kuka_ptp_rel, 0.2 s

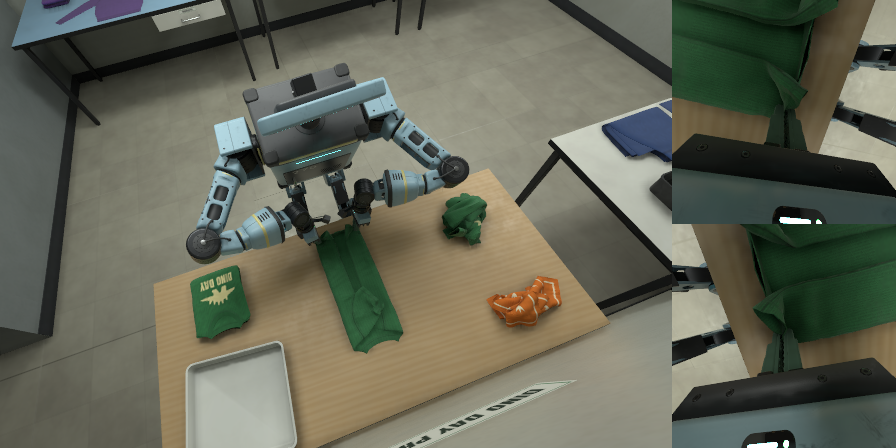R joints 113 36 -112 139 -120 67 19, 309 -85 29, 8 22 -97, 100 0 8, 3. L joints 101 36 -100 139 -122 78 16, 305 77 28, 8 -20 -98, -100 -2 -8, 3. Torso joints 393. Base. Camera 876 -114 1131, -48 10 -87, 32 95 -7

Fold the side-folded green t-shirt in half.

R: PTP_REL {A1 3.00, A2 0.40, A3 2.18, A4 0.62, A5 4.60, A6 0.83, A7 -1.00}
R: GRIP(0.0)
L: PTP_REL {A1 3.28, A2 0.03, A3 1.45, A4 0.81, A5 3.50, A6 0.54, A7 0.30}
L: GRIP(0.0)
